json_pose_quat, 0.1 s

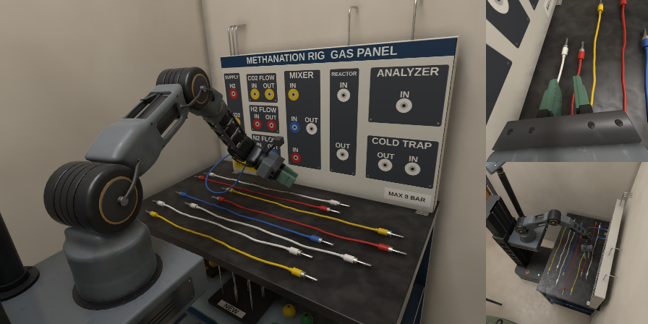R 629 -62 81, 20 -82 -54, -97 -23 -1, 22. Base. Camera -157 -483 485, 74 57 -35, 58 -81 -10
{"arm": {"position": [0.629, -0.062, 0.081], "rotation": [0.294, 0.687, -0.545, 0.381], "gripper": 0.022}, "base": [0.000, 0.000, 0.000]}

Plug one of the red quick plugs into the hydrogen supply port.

{"arm": {"position": [0.622, -0.091, 0.069], "rotation": [0.325, 0.644, -0.592, 0.360]}}
